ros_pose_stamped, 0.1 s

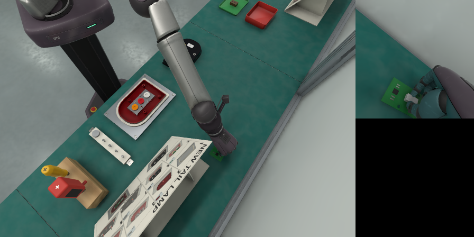R 689 343 17, 0 -1 -100, 91 42 0, 1, tips 15 35 124, 16 58 125, 7 44 69, -10 40 61, -20 39 55. Base. Camera 773 98 753, -34 18 -92, 47 88 0
pose: {position: {x: 0.6891, y: 0.3433, z: 0.0168}, orientation: {x: 0.540, y: 0.841, z: -0.003, w: 0.001}}
gripper: {position: 0.0014}
thumb: {thumb_x: 0.0148, thumb_y: 0.0345, thumb_z: 0.1236}
index: {index_x: 0.0158, index_y: 0.0581, index_z: 0.1249}
middle: {middle_x: 0.0066, middle_y: 0.0437, middle_z: 0.0692}
ring: {ring_x: -0.0096, ring_y: 0.0398, ring_z: 0.0610}
little: {little_x: -0.0205, little_y: 0.0390, little_z: 0.0550}
base: {forward: 0.0000, left: 0.0000, turn_left: 0.000}

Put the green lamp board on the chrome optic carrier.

pose: {position: {x: 0.6894, y: 0.3427, z: 0.0211}, orientation: {x: 0.540, y: 0.841, z: -0.003, w: 0.001}}
gripper: {position: 0.0000}
thumb: {thumb_x: 0.0174, thumb_y: 0.0492, thumb_z: 0.1183}
index: {index_x: 0.0188, index_y: 0.0430, index_z: 0.1189}
middle: {middle_x: 0.0066, middle_y: 0.0437, middle_z: 0.0671}
ring: {ring_x: -0.0097, ring_y: 0.0399, ring_z: 0.0589}
little: {little_x: -0.0206, little_y: 0.0391, little_z: 0.0537}
base: {forward: -0.0002, left: -0.0001, turn_left: 0.000}
